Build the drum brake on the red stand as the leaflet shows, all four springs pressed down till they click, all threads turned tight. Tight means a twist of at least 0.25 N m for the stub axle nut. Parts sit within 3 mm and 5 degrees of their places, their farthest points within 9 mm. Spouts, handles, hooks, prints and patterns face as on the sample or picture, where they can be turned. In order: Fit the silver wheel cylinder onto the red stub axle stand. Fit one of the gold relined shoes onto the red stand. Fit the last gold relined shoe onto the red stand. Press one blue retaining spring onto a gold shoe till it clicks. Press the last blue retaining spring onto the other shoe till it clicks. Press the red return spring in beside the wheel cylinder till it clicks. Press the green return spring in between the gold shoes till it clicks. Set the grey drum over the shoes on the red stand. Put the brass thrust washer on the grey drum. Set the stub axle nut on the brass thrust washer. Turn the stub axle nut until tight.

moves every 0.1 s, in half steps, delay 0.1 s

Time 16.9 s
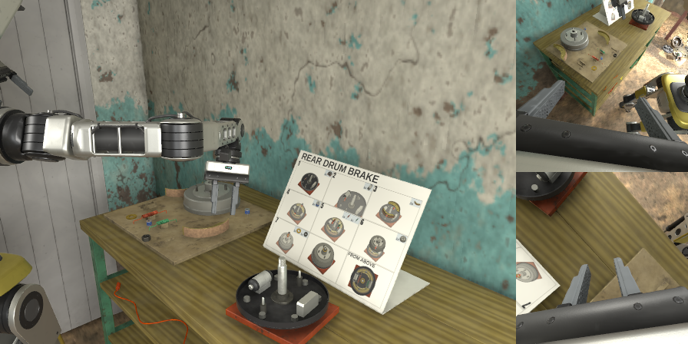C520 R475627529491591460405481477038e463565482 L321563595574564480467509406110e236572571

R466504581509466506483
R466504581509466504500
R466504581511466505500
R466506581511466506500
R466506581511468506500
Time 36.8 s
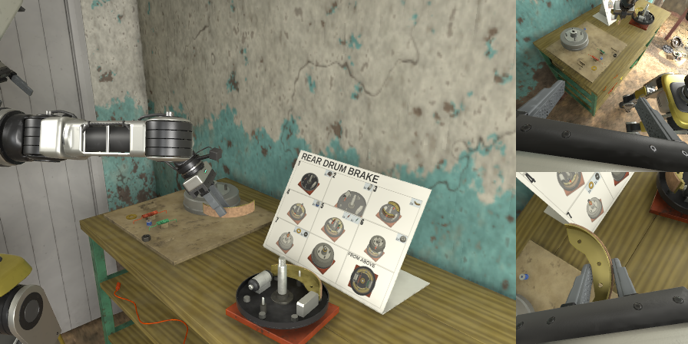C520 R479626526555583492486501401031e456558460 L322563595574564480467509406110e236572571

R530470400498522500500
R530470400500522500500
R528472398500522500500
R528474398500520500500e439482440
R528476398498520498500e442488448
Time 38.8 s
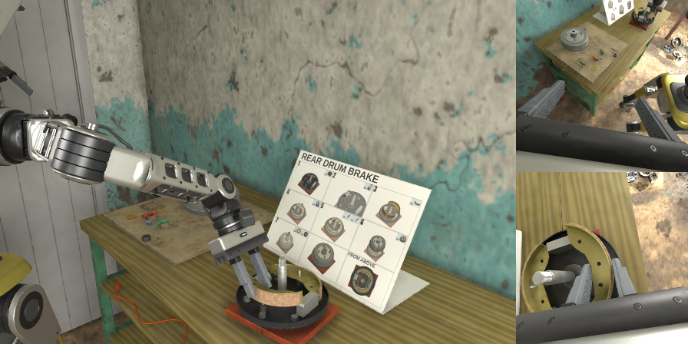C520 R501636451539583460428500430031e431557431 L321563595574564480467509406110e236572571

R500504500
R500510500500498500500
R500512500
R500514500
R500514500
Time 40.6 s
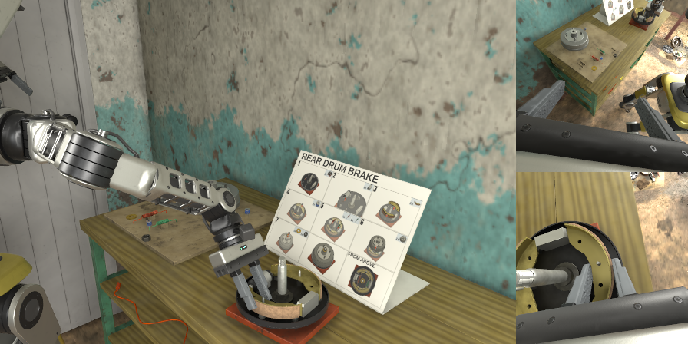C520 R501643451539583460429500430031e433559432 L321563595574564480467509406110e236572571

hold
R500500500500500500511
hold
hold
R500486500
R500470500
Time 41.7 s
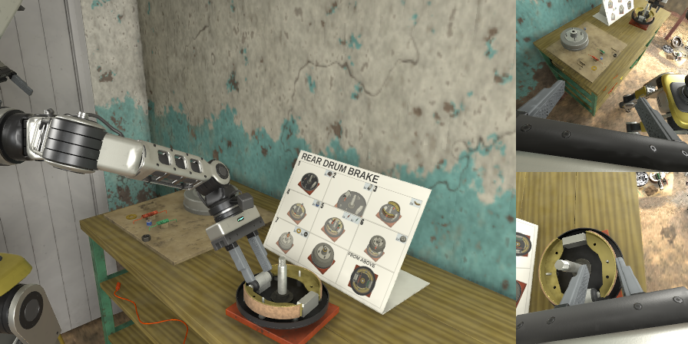C520 R501624458546582466441501420042e428550430 L321563595574564480467509406110e236572571

R497468600500472498500e525496518
R495482605500472498500e537502527
R497490608500472498500e544508532
R497498608498472498500
R495504607498472498492
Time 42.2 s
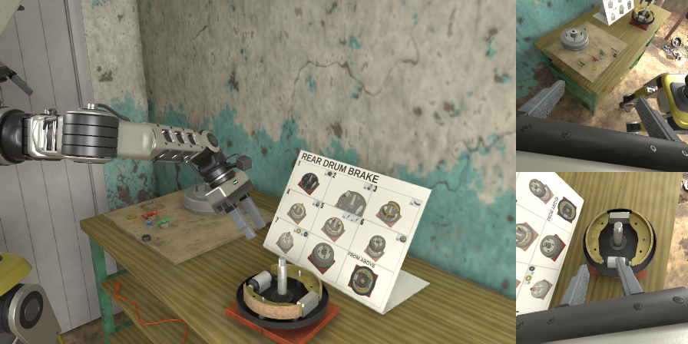C520 R499617486555581480464501407042e438551438 L321563595574564480467509406110e236572571

R495508607500472498500
R495510607500472498500
R495512607500472498500
R493514607500470500500e544526553
R494516605500470498500
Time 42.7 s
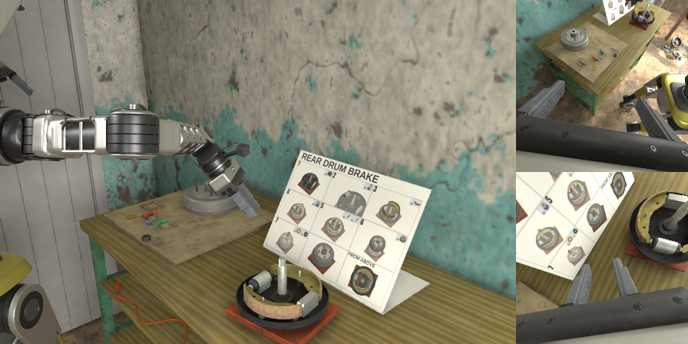C520 R498620515560580495490501400034e451555452 L321563595574564480468509406110e236572571

R494518605500472498500
R495518607500472498500
R493520607500472498500
R492522605500472498500
R492522605500472498500
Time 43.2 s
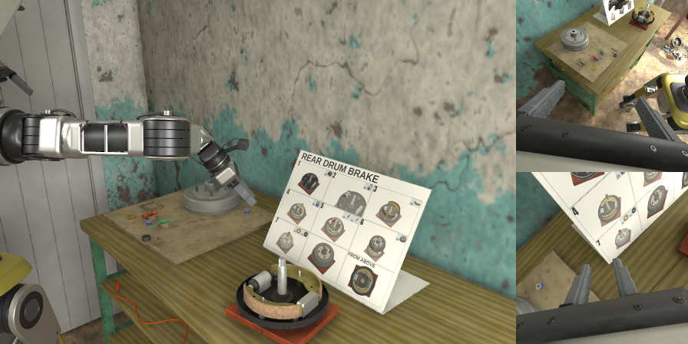C520 R495625545560579511517501402034e460562471 L321563595574564480468509406110e236572571

R494524605500472498500
R494526605500470498500
R492526605500470498500
R492528603502472498500
R492528592502474498500
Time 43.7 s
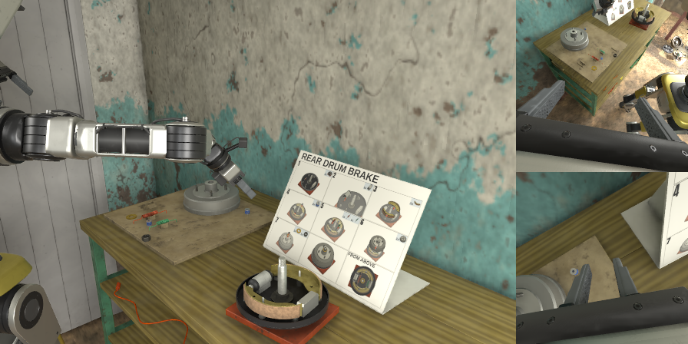C520 R493632573556578527543500410034e463570491 L321563595574564480468509406110e236572571

R494528576500478498500
R495524552500484498500
R498520528500490498500e498504520
R500512510
hold
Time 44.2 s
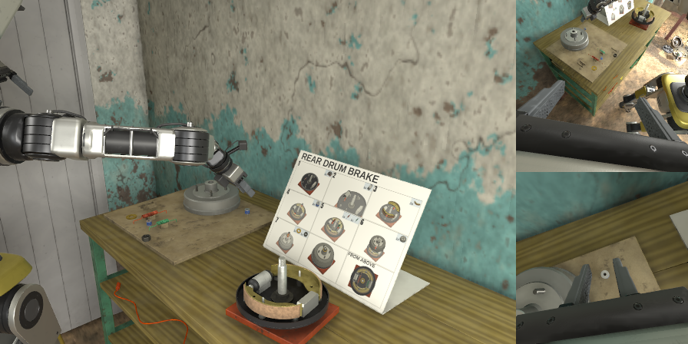C520 R492639589552578536557500418034e462573501 L321563595574564480467509406110e236572571

hold
hold
R500524500
R500548500
R498550500
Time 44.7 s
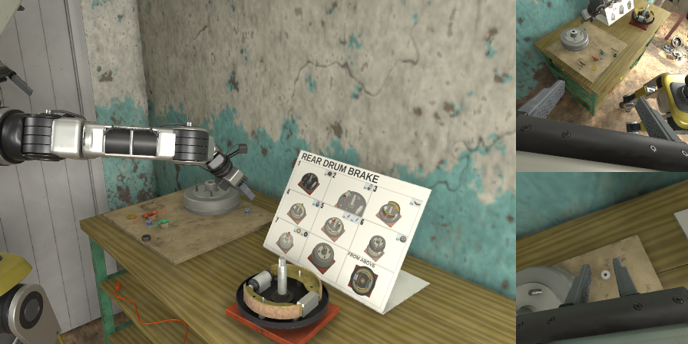C520 R491644589552578536557500418034e462575502 L321563595574564480467509406110e236572571

R500540500
R500528500
R500520500
R500510500
R500504500
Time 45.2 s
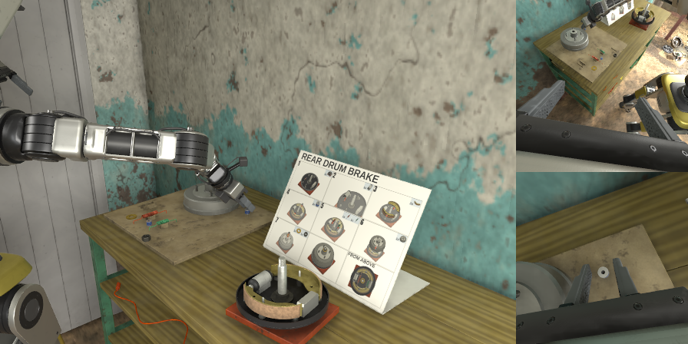C520 R491651589552578536557500418034e461578504 L321563595574564480467509406110e236572571

hold
R500500500500500500466
hold
hold
hold
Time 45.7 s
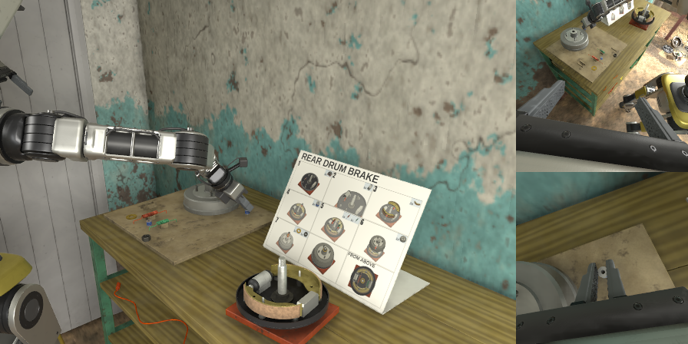C520 R491651589552578536557500418014e461578504 L321563595574564480467509406110e236572571

R500498500
R500488500
R500476500
R500464500
R500456500
R500460500
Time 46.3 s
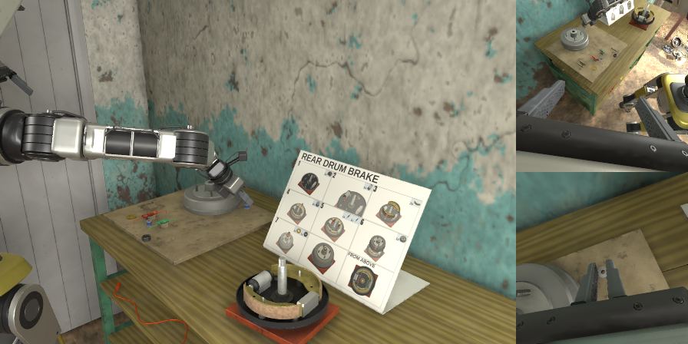C520 R491644589552577536557500418014e462575502 L321563595574564480467509406110e236572571

R500474500
R500488500
R500496500
hold
hold
R503492486500504500500
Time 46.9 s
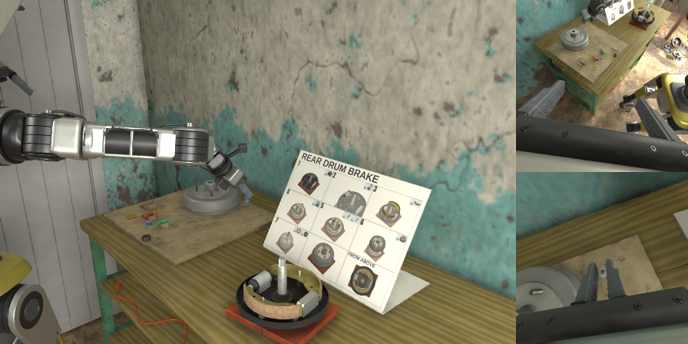C520 R491640589552578536557500418014e462574501 L321563595574564480467509406110e236572571

R509486467500508500500
R520484437500514500500
R525486411500522502500
R528488400500524502500
R528490398500524500500
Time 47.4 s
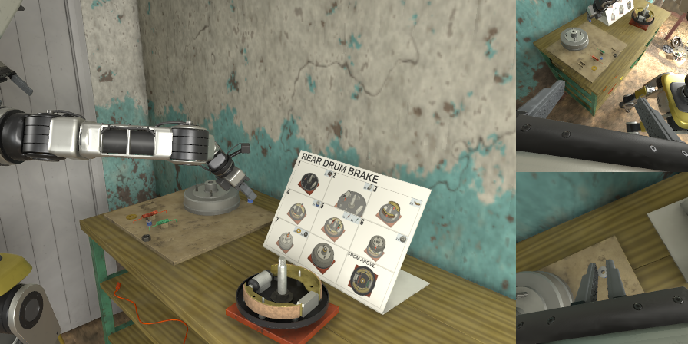C520 R496637573556578529545500411014e463569488 L321563595574564480467509406110e236572571

R530490398500524500500
R530490398500524500500
R528492398500524500500e487474438
R528494398498524500500e483478439
R528492400500524500500
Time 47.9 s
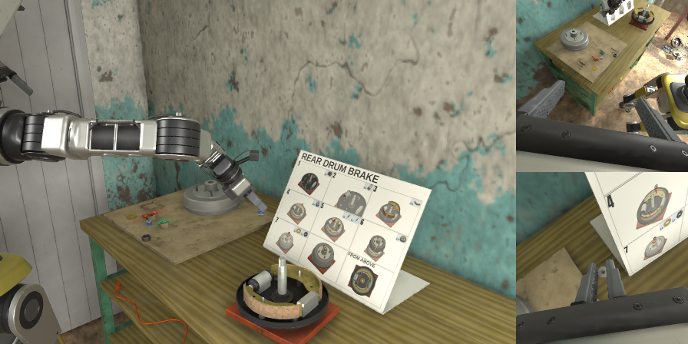C520 R504634545561578516524500403014e460561470 L321563595574564480467509406110e236572571

R528492400500524500500
R528492398500524500500
R526494397498524502500
R526494397498524502500
R528494398500524500500e474484460
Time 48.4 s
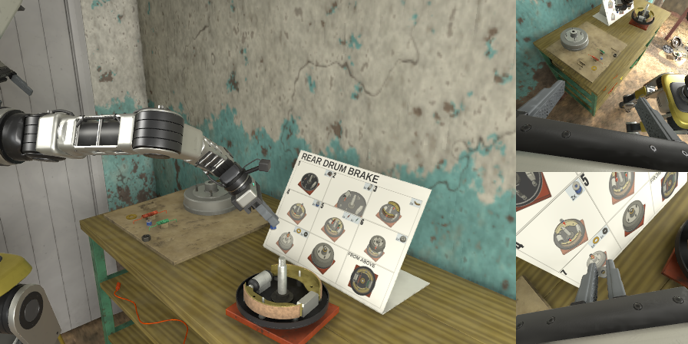C520 R512632517563578501502500400014e454554457 L321563595574564480467509406110e236572571

R528494400500524498500e474490460
R526494399500524500500
R526494397500524500500
R526496399500524500500
R523498411498522500500
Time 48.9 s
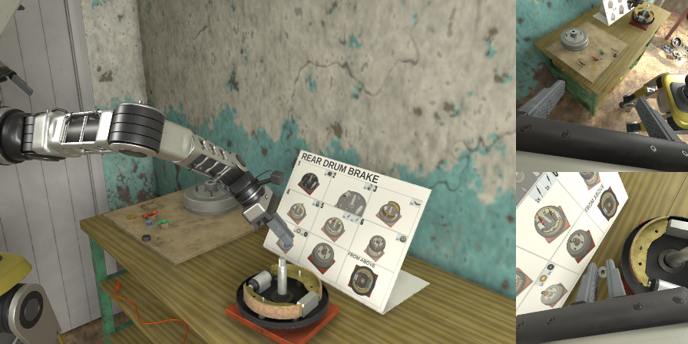C520 R520630489562578487479500402014e447550448 L321563595574564480467509406110e236572571

R520500425498518500500
R513504450500512500500
R506506471500508500500
R503504488
hold
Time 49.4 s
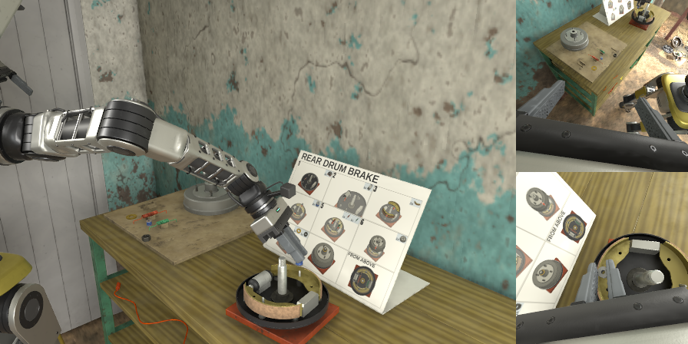C520 R524631474559578479467500406014e446550446 L321563595574564480467509406110e236572571

hold
R500500500
hold
R500506500
R500510502
R500512502
